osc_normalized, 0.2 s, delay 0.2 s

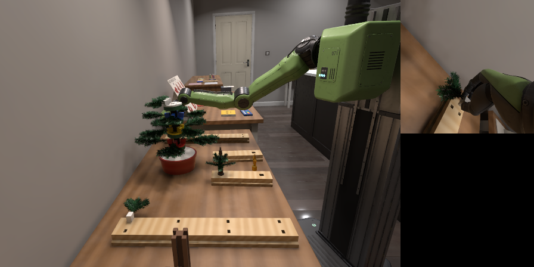R 659 -508 809, -7 -36 -93, 96 -29 4, 9, tips 15 36 124, 24 60 125, 6 60 125, -10 41 58. Base. Camera 721 674 1170, -19 -93 -32, -98 21 -5

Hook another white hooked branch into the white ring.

[0.093, 0.098, 0.264, -0.025, -0.050, 0.061, 1.00, 0.000, 0.000, 0.000, 0.000, 0.000, 0.000, 0.000, 0.000, 0.000, 0.000, 0.000, 0.000, 0.000, 0.000, 0.000]
